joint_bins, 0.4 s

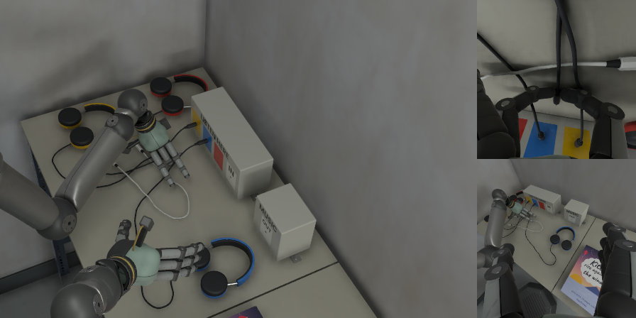R joints 86 45 -55 137 -66 -10 -145, 467 17 1259, 44 72 -54, 84 -54 -2, 126, tips 0 -75 145, 23 74 147, 0 74 147, -23 74 147. L joints 24 2 55 91 4 -95 -131, 505 569 853, 38 -2 -93, -29 95 -14, 6, tips 0 14 128, 23 -103 129, 0 -9 131, -23 -103 129. Torso joints 792. Base. Camera 458 -733 2374, 12 64 -76, 99 -11 6

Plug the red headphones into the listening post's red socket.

128 128 128 129 128 128 128 255 128 128 128 128 128 128 128 128 128 128 128 128 128 129 127 134 128 121 129 0 128 118 121 128 134 133 128 143 116 128 135 133 128 128 128 128
